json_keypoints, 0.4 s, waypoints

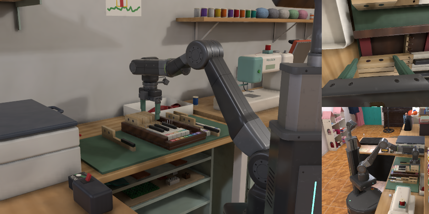R 572 397 74, 0 1 -100, -76 -65 -1, 89. Base. Camera -905 351 469, 97 0 -24, 0 -100 0
{"arm": {"points": [571.4, 395.9, 193.9, 613.2, 432.3, 74.3, 530.6, 361.0, 73.5]}, "base": [0.0, 0.0, 0.000]}

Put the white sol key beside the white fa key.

{"arm": {"points": [571.0, 396.0, 193.4, 617.0, 435.7, 74.0, 526.9, 357.7, 72.9]}, "base": [-0.1, -0.2, 0.000]}
